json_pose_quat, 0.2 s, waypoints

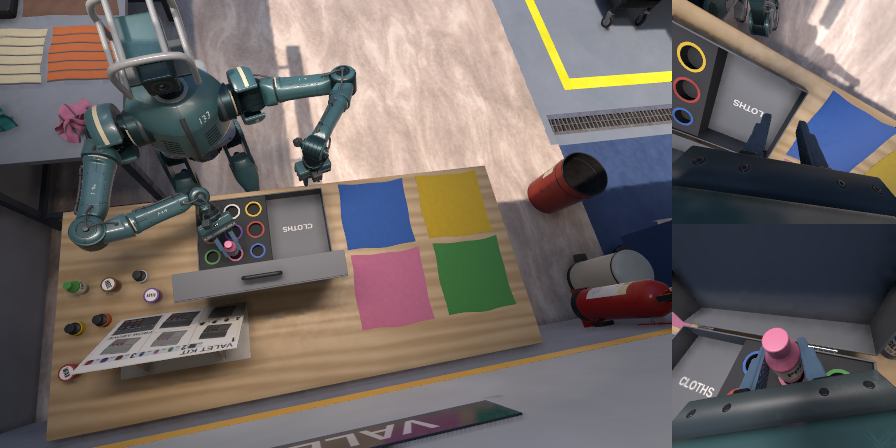R 475 -18 136, 82 15 -56, 18 -98 0, 38. L 365 319 206, 2 -1 -100, 1 100 -1, 36. Base. Camera 829 85 1287, -25 22 -94, 41 91 10
{"right": {"position": [0.475, -0.018, 0.136], "rotation": [0.042, -0.879, -0.078, -0.468], "gripper": 0.038}, "left": {"position": [0.365, 0.319, 0.206], "rotation": [0.009, 0.003, 1.000, -0.006], "gripper": 0.036}, "base": [0.000, 0.000, 0.000]}

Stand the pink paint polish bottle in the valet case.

{"right": {"position": [0.475, -0.018, 0.110], "rotation": [0.039, -0.879, -0.075, -0.469], "gripper": 0.032}, "left": {"position": [0.366, 0.319, 0.206], "rotation": [0.012, 0.004, 1.000, -0.006]}}
